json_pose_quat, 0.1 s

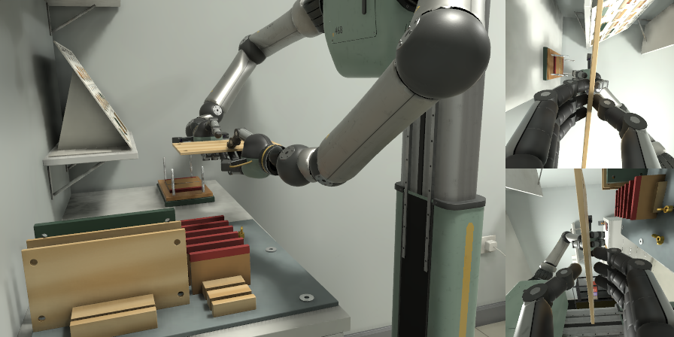R 409 -174 1072, -3 100 -2, 2 -2 -100, 16, tips 0 -20 144, 23 13 146, 0 13 146, -23 13 146. L 401 -51 1072, 28 -96 0, 1 0 100, 0, tips 0 10 145, 23 -8 146, 0 -8 147, -23 -8 146. Base. Camera 640 908 1236, -28 -94 -21, -96 29 -3
{"right": {"position": [0.409, -0.174, 1.072], "rotation": [0.701, -0.713, -0.016, 0.006], "gripper": 0.016, "thumb": [0.000, -0.020, 0.144], "index": [0.023, 0.013, 0.146], "middle": [0.000, 0.013, 0.146], "ring": [-0.023, 0.013, 0.146]}, "left": {"position": [0.401, -0.051, 1.072], "rotation": [0.701, 0.700, 0.102, 0.096], "gripper": 0.000, "thumb": [0.000, 0.010, 0.145], "index": [0.023, -0.008, 0.146], "middle": [0.000, -0.008, 0.147], "ring": [-0.023, -0.008, 0.146]}, "base": [0.000, 0.000, 0.000]}

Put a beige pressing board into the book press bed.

{"right": {"gripper": 0.009, "thumb": [0.000, -0.017, 0.145], "index": [0.023, 0.009, 0.146], "middle": [0.000, 0.009, 0.146], "ring": [-0.023, 0.009, 0.146]}, "left": {"rotation": [0.701, 0.699, 0.102, 0.096], "thumb": [0.000, -0.014, 0.131], "index": [0.023, 0.006, 0.140], "middle": [0.000, 0.006, 0.140], "ring": [-0.023, 0.004, 0.140]}}
